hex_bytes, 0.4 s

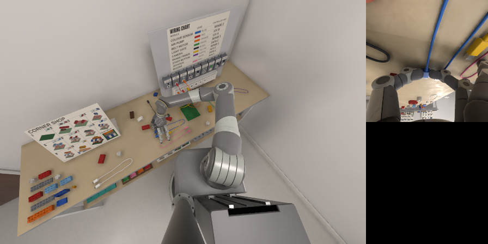R -215 920 403, -28 90 -34, 66 -8 -75, 10, tips 0 -20 157, 30 119 162, 0 14 159, -30 104 172. Base. Head -4 62. Camera 928, 0 88 47, 100 0 0

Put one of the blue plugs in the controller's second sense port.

77580F6ED800800800FFF8007ED81F8007A68388008158188007A882E800800800800800
